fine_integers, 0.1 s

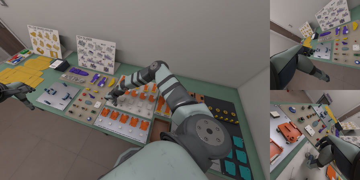R 555 -81 39, -1 0 -100, 77 64 0, 21, tips 13 16 91, 13 63 92, 6 37 62, -8 34 55. L 520 213 389, 0 0 -100, -100 0 0, 81, tips 13 10 103, 18 -89 104, 3 -89 105, -11 -90 102. Base. Head -31 54. Camera 117 -38 747, 50 -30 -81, -52 -85 0
55493,-8069,3906,-13359,-28341,20,2112,1342,1617,9070,1349,6271,9174,562,3708,6230,-833,3392,5501,52021,21279,38893,22205,-22208,-26,8060,1260,1027,10332,1776,-8898,10428,337,-8947,10526,-1057,-9014,10208,0,0,0,-5486,9476

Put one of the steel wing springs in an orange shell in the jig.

56108,-8814,2866,-13364,-28350,-8,1800,1366,1770,9057,1341,6137,9124,563,3658,6175,-833,3393,5442,52015,21303,38878,22208,-22210,-16,8060,1259,1027,10332,1776,-8898,10428,337,-8947,10526,-1057,-9014,10208,2,3,-1,-5483,9476
